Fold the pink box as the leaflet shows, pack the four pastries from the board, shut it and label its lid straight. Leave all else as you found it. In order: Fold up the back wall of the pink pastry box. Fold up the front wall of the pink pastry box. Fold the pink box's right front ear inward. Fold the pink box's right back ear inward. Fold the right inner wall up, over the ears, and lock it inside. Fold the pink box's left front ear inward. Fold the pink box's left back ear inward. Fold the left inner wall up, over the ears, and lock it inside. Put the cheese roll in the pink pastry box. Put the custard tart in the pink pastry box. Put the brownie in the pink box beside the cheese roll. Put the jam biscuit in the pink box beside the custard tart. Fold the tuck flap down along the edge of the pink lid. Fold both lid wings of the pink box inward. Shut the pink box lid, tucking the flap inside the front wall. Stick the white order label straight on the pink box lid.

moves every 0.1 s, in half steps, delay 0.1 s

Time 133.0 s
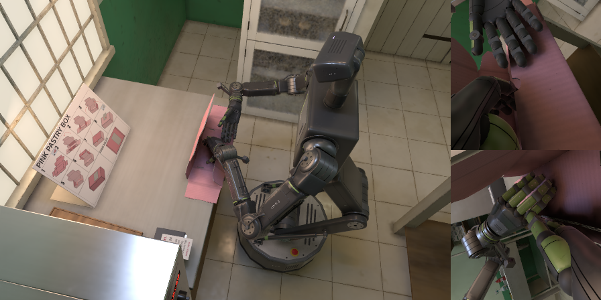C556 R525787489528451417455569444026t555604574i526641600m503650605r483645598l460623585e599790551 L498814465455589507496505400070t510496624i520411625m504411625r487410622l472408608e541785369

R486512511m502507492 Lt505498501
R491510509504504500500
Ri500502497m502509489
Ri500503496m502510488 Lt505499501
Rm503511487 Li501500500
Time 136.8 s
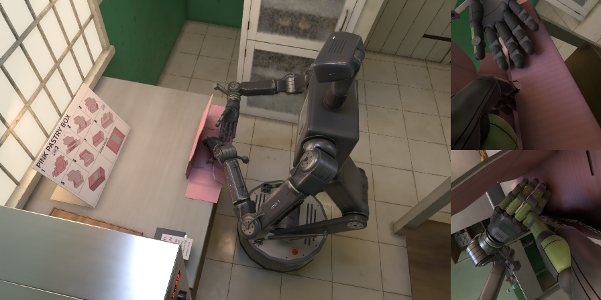C556 R523786490524449418459571444027t555604574i526641600m504652604r483645598l460623585e598790551 L498814465455589507496505400070t510495624i519410625m504411625r487410622l472408608e540785369

Rm499511484
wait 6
Rm499512484
hold
Rm499512482
Rm498513481
hold
hold
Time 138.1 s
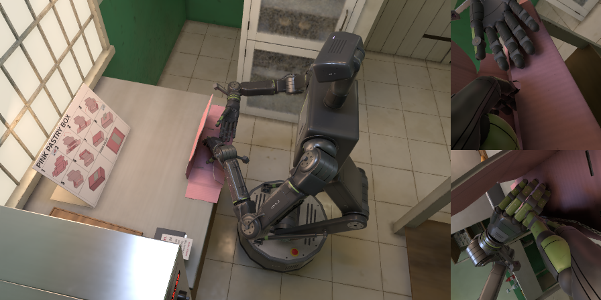C556 R523786490524449418459571443027t555604574i526641600m504652603r483645598l460623585e598790551 L498814465455589507496505400070t510495624i519410625m504411625r487410622l472408608e540785369

R497514505508504502500m499513481
R512514508508502515500
R527516509510500530500m499513480
R535514511511500535500
R538512510512502538500m498510483
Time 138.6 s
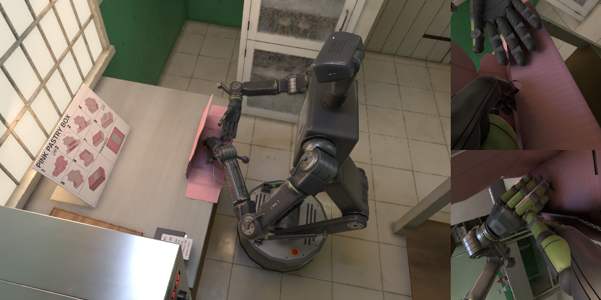C556 R529787491534456417447564445030t555604574i526641600m504657598r483645598l460623585e603790552 L498814465455589507496505400070t510495624i519410625m504411625r487410622l472408608e540785369

R538512510511500537500
R540510509511500537500m499506489
R543508508510500539500m499505492
R544508507507498539500m500503495
R548508507506496537500
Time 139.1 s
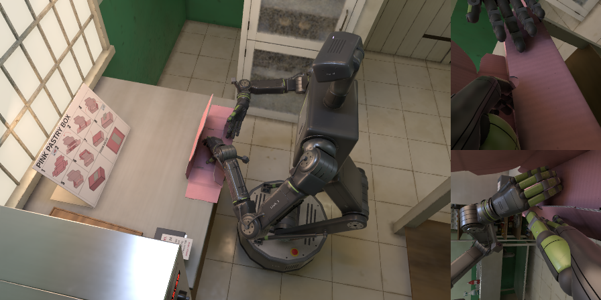C556 R542790493547477415427545448032t555604574i526641600m503662590r483645598l460623585e613789553 L498814465455589507496505400070t510496624i519411625m504411625r487410622l472408608e540785369

R550512507506498537500m500502495
R555516507508498538500m500501498
R558518509508498538500m501499501
R560518510506498537500m501494508
R558518509506498537500m501493510
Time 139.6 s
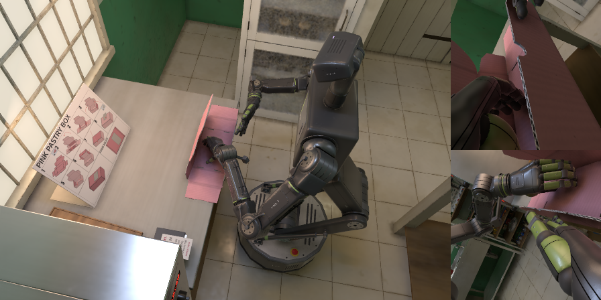C556 R558795495552501415416520449031t555604574i526641600m504659595r483645598l460623585e628787552 L498814465455589507496505400070t510496624i519411625m504411625r487410622l472408608e540785369

R551516510509496536500m500495507
R541514512511494535500
R526512515514492534500m500500499
R515508519516492531500
R506504519519492530500
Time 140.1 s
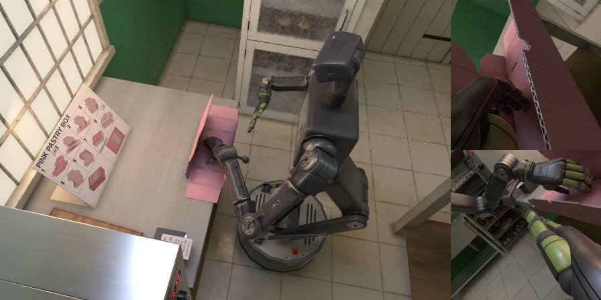C556 R568800500552528419416498445027t555604574i526641600m504651605r483645598l460623585e637783552 L498814465455589507496505400070t510496624i519411625m504411625r487410622l472408608e540785369

R501504521520492531500m500499500
R498504521521492529500m500499500
R496502521521492529500m500504495
R496500521521492529500
R496502521521492529500
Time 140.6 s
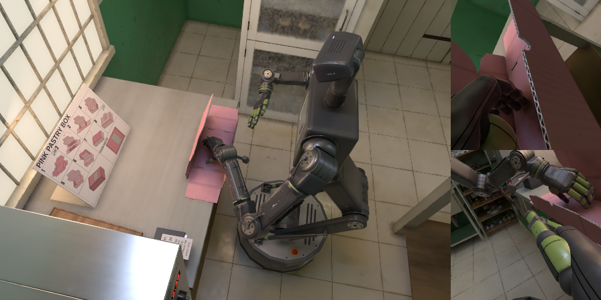C556 R568802506545558432423487438026t555604574i526642600m504650607r483645598l460623585e637780555 L498814465455589507496505400070t510496624i519411625m504411625r487410622l472408608e541785369

R496504521521492529500
R496504521521492529500m500499500
R497502519523492530500
R497502519523492530500m500504495
R497504519521492529500
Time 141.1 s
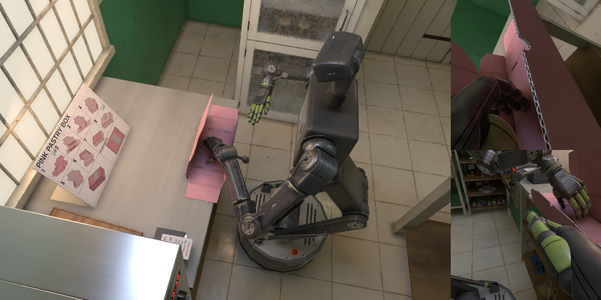C556 R567804513529581450432480429025t555604574i526642600m504648609r483645598l460623585e640778556 L498814465455589507496505400070t510496624i519411625m504411625r487410622l472408608e541785369

R497504519521492529500
R497504519521492529500
R497506519521490529500m500499500
R499506520521490529500
R499504520520492526500m500504495
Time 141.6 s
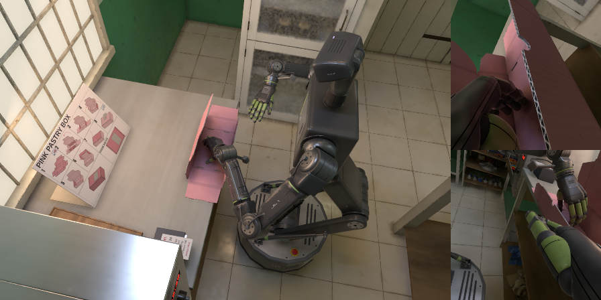C556 R566807520508595470445479420025t555604574i526642600m504648609r483645598l460623585e646776554 L498814465455589507496505400070t510496624i519411625m504411625r487410622l472408608e541785369

R497502510514496516500m500506493
hold
R498500499
Rm500499500
Rt501499500m500503496
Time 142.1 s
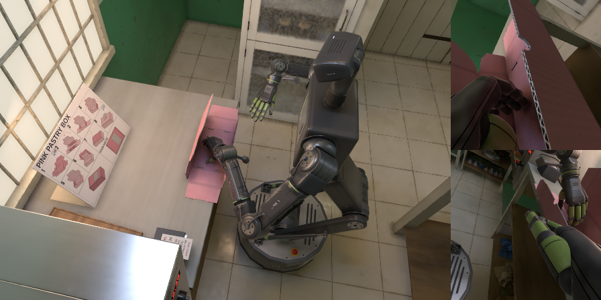C556 R566807521501597476448480417026t555604574i526642600m504650606r483645598l460623585e648776552 L498814465455589507496505400070t510496624i519411625m504411625r487410622l472408608e541785369

Rt511492505i500497503m500503497
Rt523467521i498486513m500492506r501494506l501498502
Rt514437539i496474520m500476515r502486513l503495506
Rt479415545i496474517m500462518r504473519l507489511
Rt441415530i497479511m500467511r504470517l509488512
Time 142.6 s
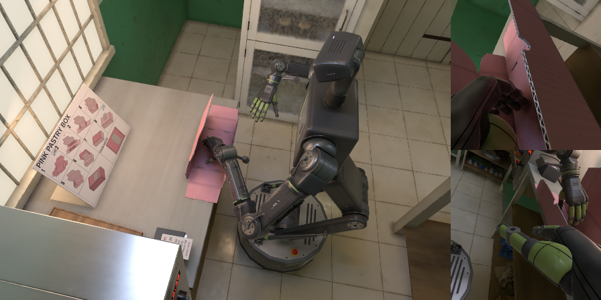C556 R566807521501597476448480417061t571545612i523617619m504626621r485630611l464618591e648776552 L498814465455589507496505400070t510496624i519411625m504411625r487410622l472408608e541785369

Rt450444512l508487511
Rt467471499r501488504l505491507
Rt487490497m500498500
L500514496
R496500496500502500500 L493498496
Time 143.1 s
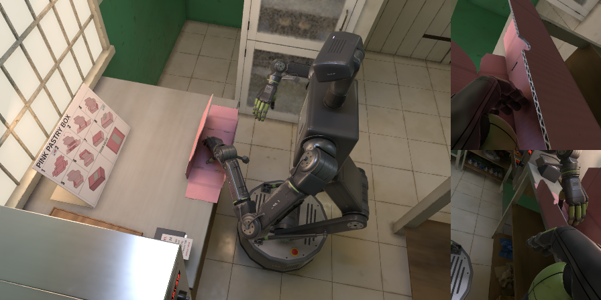C556 R566807521501597476448480417096t516488623i521606624m504606626r488607621l472604602e648776552 L498814465455589507496505400070t510496624i519411625m504411625r487410622l472408608e540785369

R494502495498504499500 L488480496500498496500i502500501
R494502495 L487452498501496498500t504504501i501496501m500495501r500496500l500497499
R496502494498502499500 L496432500502494496500t501511500i500489501m500488501r500490500l500492496
R498502495497504501500 L510438498501484489500t500516499i500488500m500484500r500487500l501492496
R498502495 L522454496499476484500t500512498i500491498m500488499l500492496
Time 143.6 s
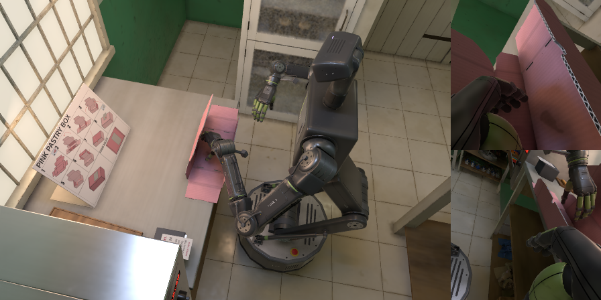C556 R564808520501596474445478419096t515488623i521606624m504606625r488607621l472604602e648777551 L497802465459591504503505400091t515506625i521399626m504400626r487401622l473404606e536782371

R496502494500504500500 L525468495498472481500i500495498r500492500
R496502494500504500500 L525478495499472479500l499494497
R496502494498504499500 L525484495499472479500l499495497
R496502494 L525486495497472479500
R496502494500504500500 L525488495497472479500
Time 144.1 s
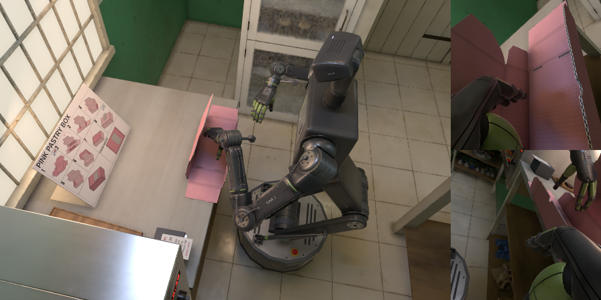C556 R563809519500596473442478421096t515488623i521606624m504606625r488607621l472604602e648778550 L505796463478597494530501404096t515512623i521399626m504394625r487393622l473398603e535784377

R496502494500504500500 L527488496499472479500
R496502494498504499500 L528488494499472479500
R496502496 L526488493499472479500
R496500496499502502500 L527490496498472481500
R496500494497504501500 L529494497499470484500
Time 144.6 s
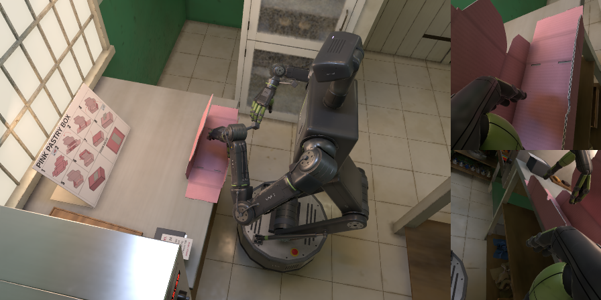C556 R562810518499596472440477423096t515488623i521606624m504606625r488607621l472604602e648779549 L513794462500600491554492416096t515512623i521399626m504394625r487393622l473398603e535786384

R496502494498504499500 L535504498501468489500
R496502494 L538518501503468495500
R496502494500504500500 L530540506503466499500
R496502494498504499500 L520560510504466502500
R497502492498504499500 L511570510503472504500
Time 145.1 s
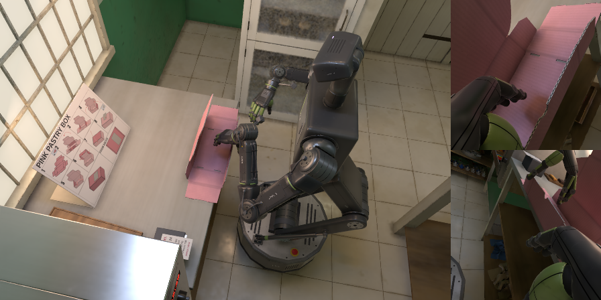C556 R561811517499595470437476426096t515488623i521606624m504606625r488607621l472604602e648780548 L521802464507600495577491437096t515512623i521399626m504394625r487393622l473398603e544793387

R496502494 L505568507503480504500
R496502494500504500500 L501552503501488503500
R496502496498504499500 L498534499500498500500
R496502494 L494516495498512499500
R495502493497504501500 L493510487496526496500
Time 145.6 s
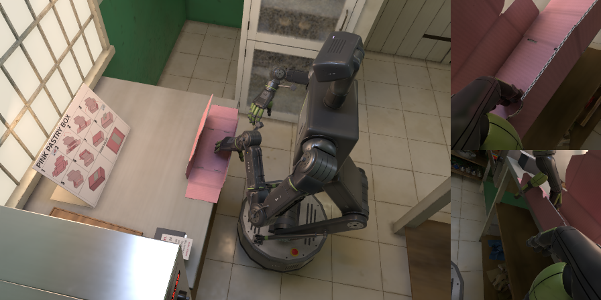C556 R561812515499595469435476428096t515488623i521606624m504606625r488607621l472604602e648781547 L521813465504600496581494442096t515512623i521399626m503395624r487393622l473398603e550796384

R494502495 L489508486495532493500m501498501
R494502495498504499500 L488508485495532493500
R494502495 L488508485495532493500m501497501
R490504497500502500500 L489508486493532492500m501496501
R464514504500502500500 L489508486493532492500
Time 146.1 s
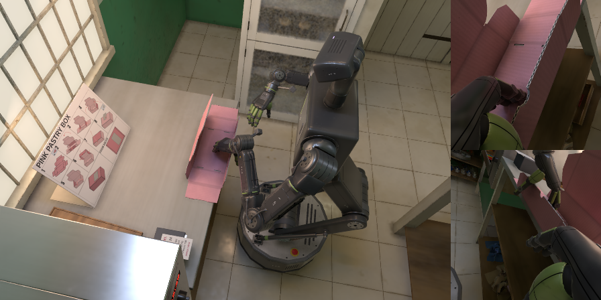C556 R559813514497595468433474431096t515488623i521606624m504606625r488607621l472604602e648782545 L518813462504600492561491421096t515512623i521399626m504395625r487393622l473397603e544791377

R436522508 L489508486493532492500m500496501
R423514510e425528516 L489508486493532492500m500496501
R422504508503498499500e420524516 L488508487493530492500
R420496502510492498500e408516523 L494510490492520494500
R421490496518486500500
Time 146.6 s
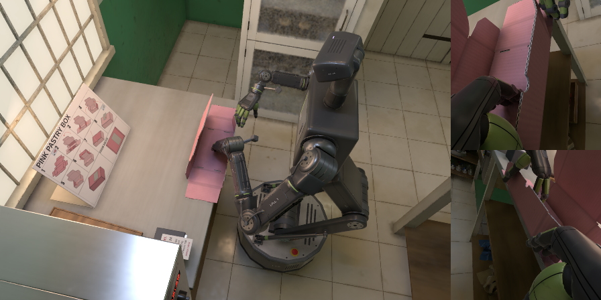C556 R540816516499595470434477428096t515488623i521605624m504606625r488607621l473604603e627788551 L516812459504599488539488409096t515512623i521399626m504394625r487393622l472397603e540787374

R432488492520480501500l499501499 Lm501497501
R447488489521476499500
R457486487520474501500
R461488485518472505500m499502499
R464492482512470506500i500501500
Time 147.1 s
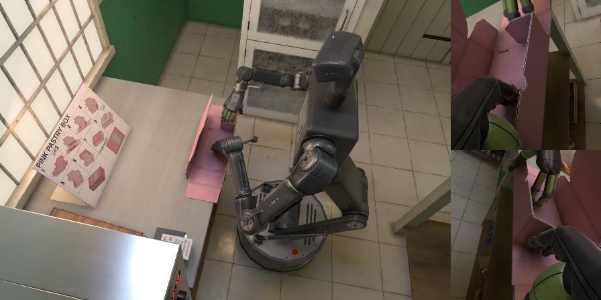C556 R526813514503599489454492412096t515488623i521604625m504605626r488606621l473602604e603787555 L515812459504599489539488409096t515512623i521399626m504394626r487393622l472397603e540787374

R467494477510470507500
R473494464503470508500i500503499 Lm500496500
R483494453499470506500i500504498
R506492458497480505500i500505498
R525490468496490503500
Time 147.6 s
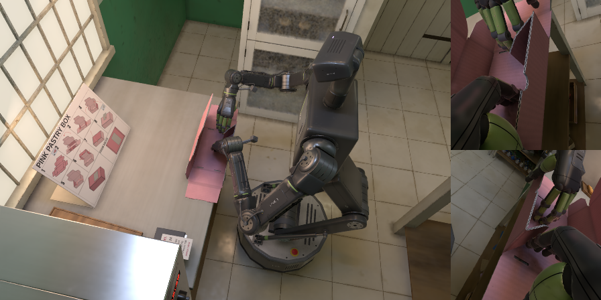C556 R520812505499600493479493403096t515488623i520603625m504607625r488606621l473602604e591787552 L515812459504599489539488409096t515512623i521398626m504394626r487393622l472397603e540787374

R522492482i501506498
R509498496i501506498
Ri502506498 Lm500497500
R496500504500500500500
R476498530502500505500 Lt499500500
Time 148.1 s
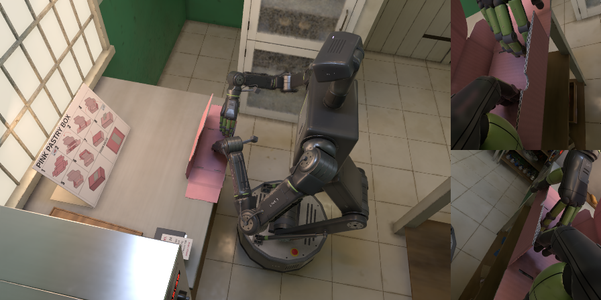C556 R523811503499600492480492402096t515488623i521609623m504607625r488606621l473602604e592788552 L516812459504599488539488409096t516512623i521398625m504393625r487393622l472396603e540787374

R459498560502500510500i501500500 L502510496
R468500585504500506500
R484500602i499497501
R482500605503500499500i499497501e494476524
R470500599504500496500
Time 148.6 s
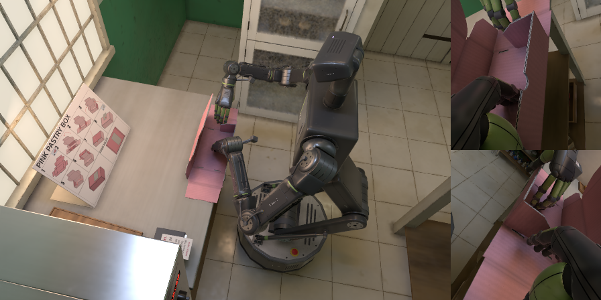C556 R515811526495600494480493402096t515488623i521607624m504607625r488606621l473602604e591782558 L516812459504599488539488409096t515513623i521398625m504393625r487393622l472396603e540787374

R447500587505502491500 Lm500498500
R427502573503502490500
R412504550502502492500
R405504528502504492500
R417504487500506491500 Lm500498501
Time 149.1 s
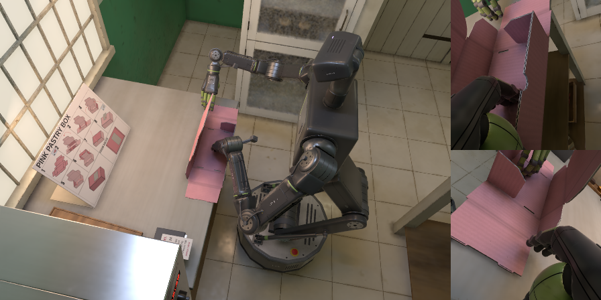C556 R495813544503600495478496403096t515488623i521606624m504607625r488606621l473602603e567771555 L515812459504599488539487409096t515513623i521398625m504394625r487393622l472396603e540787374

R441504448500508491500 Lt500499500
R493504443501508494500
R545502456 Lt500498500
R576502465503498508500
R583500461503494517500 Lt500501500
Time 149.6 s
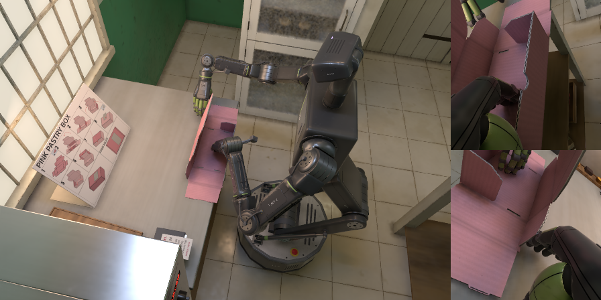C556 R497814532505600496474497403096t515488623i521606624m504607625r488606621l473602603e570776553 L515812459504599488539488409096t515511623i521398625m504394625r487393622l472396603e540787374

R566498449505494525500
R544496435504494531500
R523492420501494530500
R506490413499496524500m501500500 Lm500498501
R486490426497498514500m501501500
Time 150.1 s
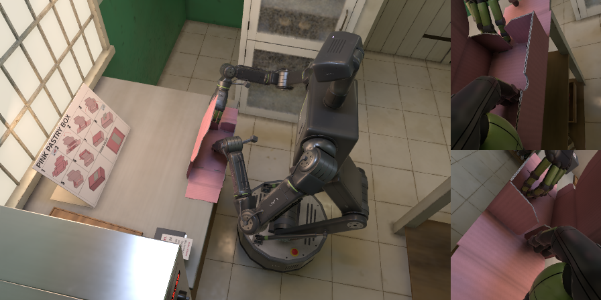C556 R507812514480598498479494402096t515488623i521606624m504606625r488605622l473602603e588786552 L516812459504599488539488409096t515513623i521398625m504393625r487393622l472396603e540787374

R471492447496498507500
R474494471r500501500
R489496490
hold
R503498504 Lt500499500
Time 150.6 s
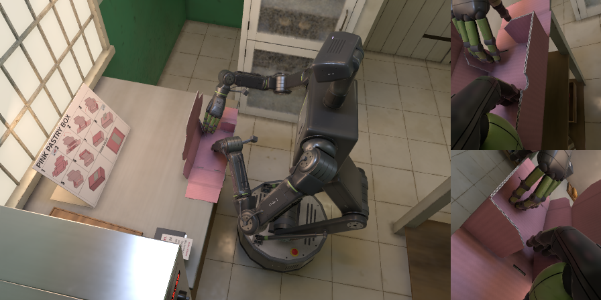C556 R502811507477597496480492402096t515488623i521606624m504607625r488606622l472603603e584787549 L516812459504599488539488409096t515513623i521398625m504393625r487393622l472396603e540787374

R518498536r499501500 Lm500498501
R534494575r499501500
R531488599497502501500
R517484598494502499500 Lt500501500
R508490564496500500500r500499500
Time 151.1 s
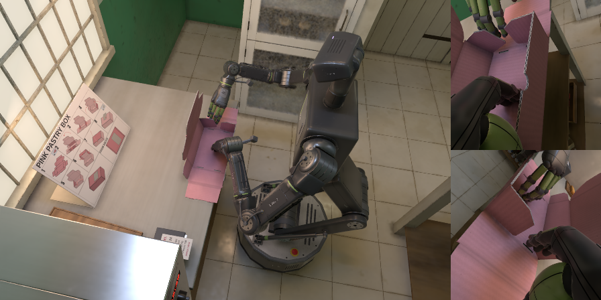C556 R508809526477597494479489403096t515488623i521606624m504607625r487608621l472603603e592783558 L516812459504599488539488409096t515512623i521398625m504394626r487393622l472396603e540787374

hold
R500498500
R499498497
Lt500499500
R491494513494500499500
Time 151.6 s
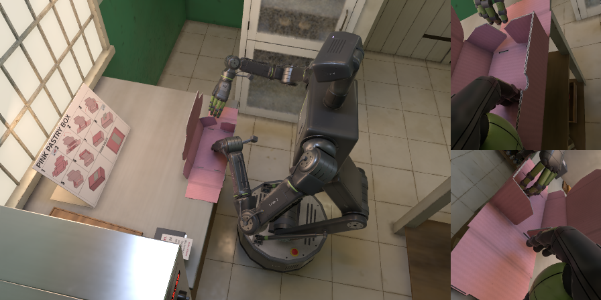C556 R508809529476597494480489403096t515488623i521606624m504607625r487607621l472603603e593782559 L516812459504599488539488409096t515513623i521398625m504393626r487393622l472396603e540787374

R474482543478502500500
R460474556466504501500
R452476550463504502500
R447480534463502502500 Lm500498500
R444482517463502502500
